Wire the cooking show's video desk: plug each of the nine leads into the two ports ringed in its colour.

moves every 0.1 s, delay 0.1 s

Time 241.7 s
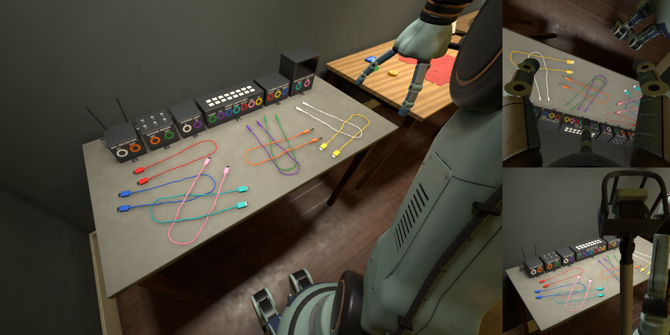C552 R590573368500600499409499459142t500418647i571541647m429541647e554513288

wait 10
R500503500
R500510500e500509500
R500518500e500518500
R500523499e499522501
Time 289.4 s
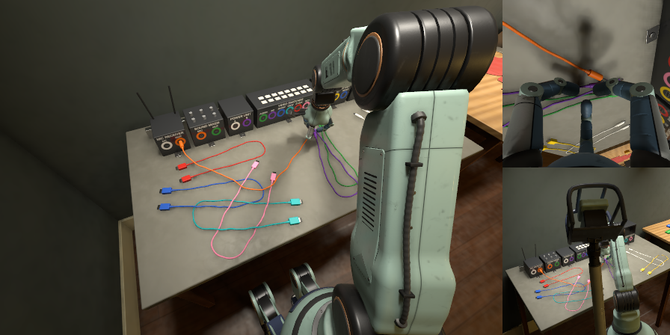C552 R561636399511597520548477585023t500480633i517510633m484510633e547529312

hold
hold
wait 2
Rt500514505
Rt500519500
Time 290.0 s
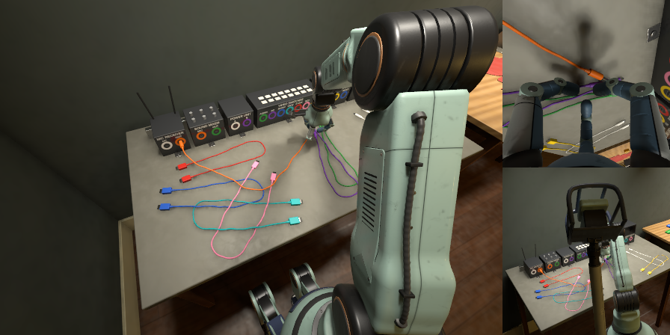C552 R562636399512597520548477585023t500480633i517510633m484510633e547529312

Rt500524490
Rt500526481
Rt500524479
Rt500521478
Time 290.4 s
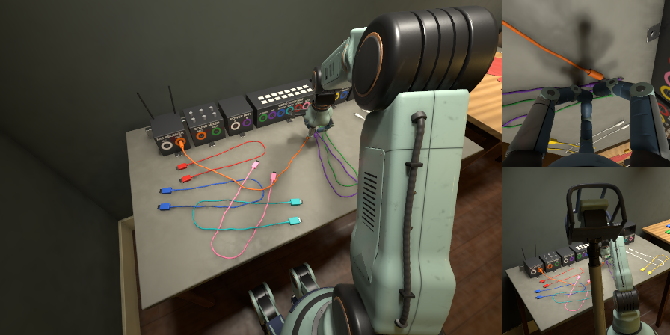C552 R562636399512597520547477585013t500506626i517510633m484510633e547529312

Rt500514483
hold
hold
R497507502500501500500
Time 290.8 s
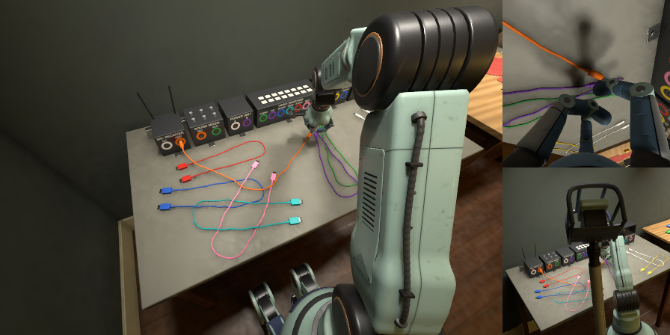C552 R562636399512597520547477585028t500527604i517510633m484510633e547529312

R494515503500502500500
R491523504500502500500
R491528504500502500500
R494522503
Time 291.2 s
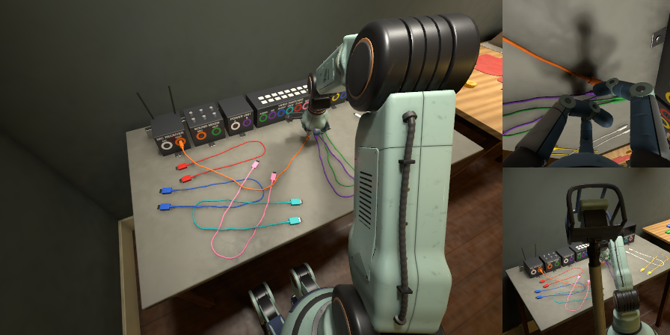C552 R559642400512597520549477584028t500528603i517510633m484510633e546532315

R498514501500501500500
R500506499t500500499
hold
R500500500
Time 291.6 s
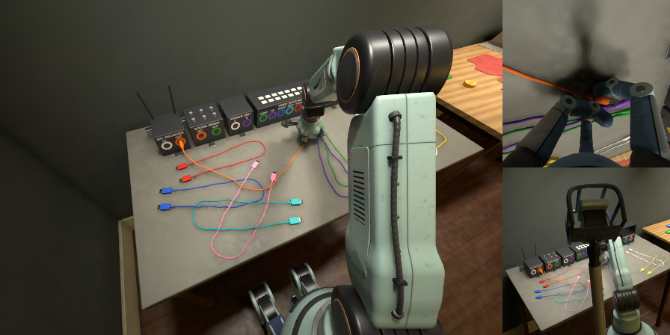C552 R558649401513597520551477583028t500528603i517510633m484510633e546535319

hold
Ri490494502m509494502
Rt500500501i489494500m511493500
Ri487492494m513492494
Ri485491487m515491487
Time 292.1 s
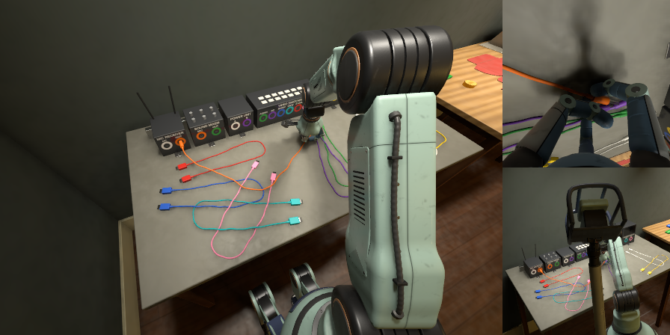C552 R558649401513597520551477583020t500528602i511506634m489506634e546535319

Ri484492485m516492485
Ri483495485m517495485
Rt500500499i482499484m518499484
Ri481501485m519501485
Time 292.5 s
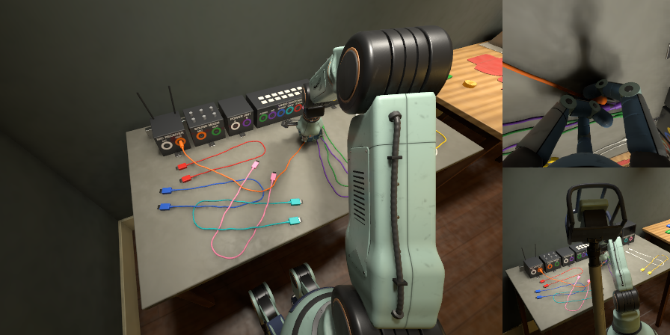C552 R558649401513597520551477583013t500528603i508499629m492499629e546535319

hold
hold
R500495500
R500488500
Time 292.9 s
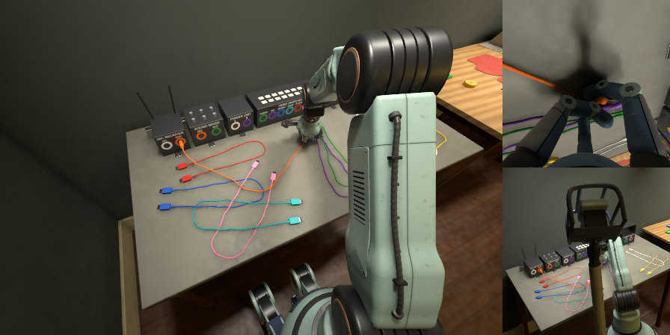C552 R558649401513597520551477583013t500528602i508500628m492500628e546535319

R500476500
R500465500
R496458498500498500500
R489459496500496500500
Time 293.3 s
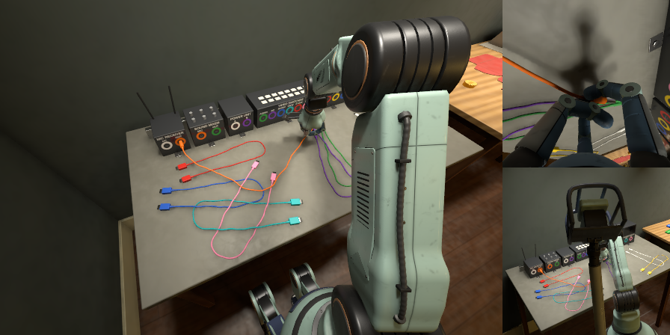C552 R558639401513597520551476583013t500528602i508500628m492500628e546531315

R476470491500493500500
R464483487500490500500
R453493483500487500500
R446498480500484500500
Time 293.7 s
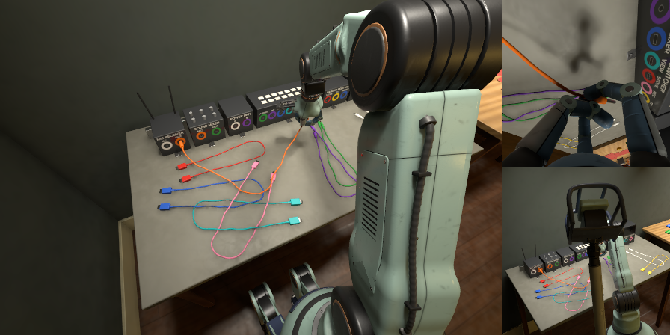C552 R548626397511597522542476588013t500528602i508500628m492500628e543525306

R443500479500483500500
R441500478500483500500
R442500478501483500500
R440500478501483501500
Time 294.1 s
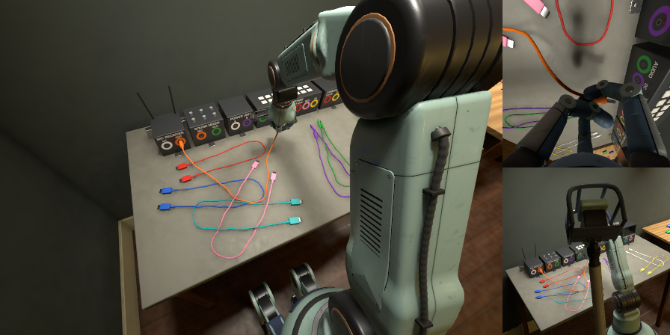C552 R523626389506597524519475595013t500528602i508500628m492500628e536521299

R441500478500483501500
R441500478500483501500
R441500478500482501500
R443500479500483501500
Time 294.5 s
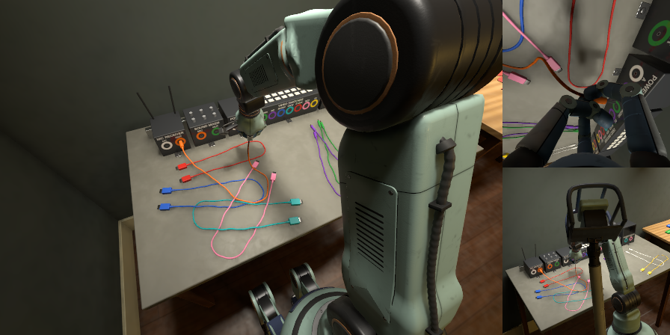C552 R497625379499597526494474596013t500528602i508500628m492500628e530520295

R446500481500484501500
R452502484500486501500
R461510493500489501500
R469519502500492500500
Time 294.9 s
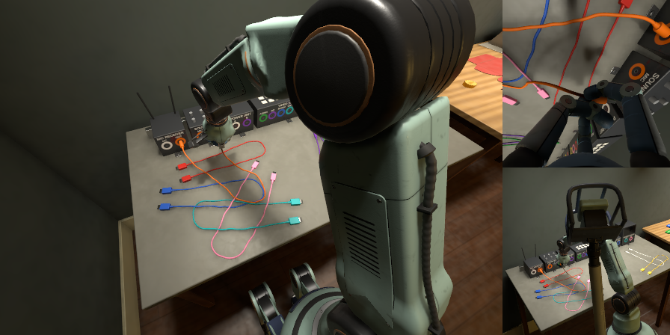C552 R473626370492596525471474592013t500528602i508500628m492500628e524521294

R479527510500496500500
R488530515
R493522516
R495512513
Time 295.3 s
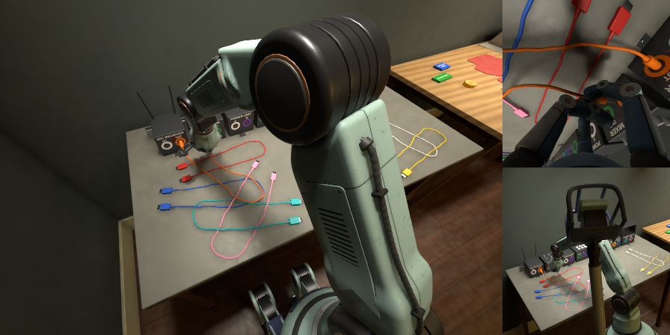C552 R463636374491597525464474590013t500528602i508500628m492500628e516529301

R498505507
hold
hold
hold
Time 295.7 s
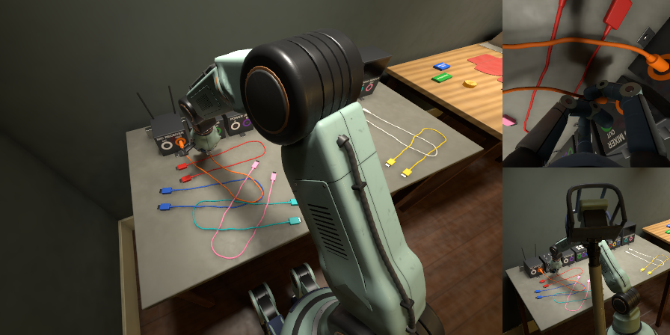C552 R462640377491596525465474590013t500528602i508500628m492500628e514532304

hold
hold
R497498502501500501500
R495497503
R494497504501500500500
